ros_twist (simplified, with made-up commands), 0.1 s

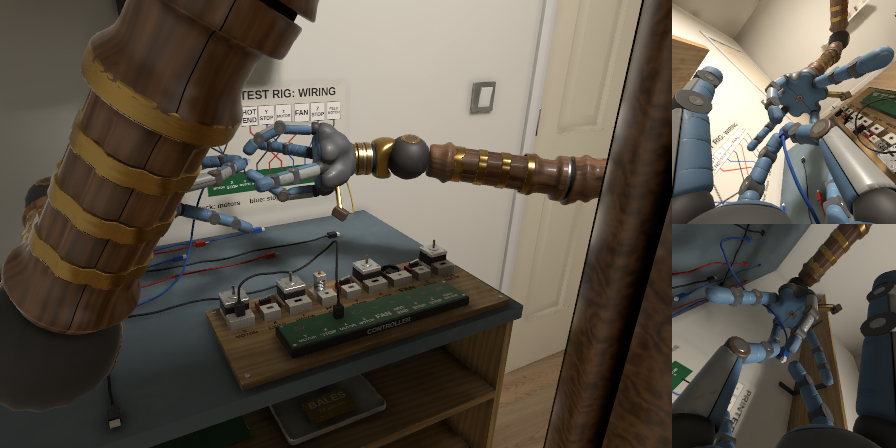R 623 125 237, 33 94 -1, 0 1 100, 24, tips 0 -22 179, 141 0 162, 0 22 179, -144 0 159. L 629 159 237, -2 -99 11, -100 2 0, 4, tips 0 12 178, 116 0 177, 0 -12 178, -124 0 174. Base. Camera -176 386 451, 82 -44 -37, -47 -88 1

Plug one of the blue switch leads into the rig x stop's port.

right_twist: {linear: {x: -0.069, y: -0.196, z: -0.001}, angular: {x: 0.00, y: 0.00, z: 0.00}}
right_gripper: {position: 0.024}
right_thumb: {thumb_x: 0.000, thumb_y: 0.000, thumb_z: 0.000}
right_index: {index_x: 0.000, index_y: 0.000, index_z: 0.000}
right_middle: {middle_x: 0.000, middle_y: 0.000, middle_z: 0.000}
right_ring: {ring_x: 0.000, ring_y: 0.000, ring_z: 0.000}
left_twist: {linear: {x: 0.000, y: 0.000, z: 0.000}, angular: {x: 0.00, y: 0.00, z: 0.00}}
left_gripper: {position: 0.000}
left_thumb: {thumb_x: 0.000, thumb_y: 0.000, thumb_z: 0.000}
left_index: {index_x: 0.000, index_y: 0.000, index_z: 0.000}
left_middle: {middle_x: 0.000, middle_y: 0.000, middle_z: 0.000}
left_ring: {ring_x: 0.000, ring_y: 0.000, ring_z: 0.000}
cmd_vel: {linear: {x: 0.000, y: 0.000}, angular: {z: 0.00}}
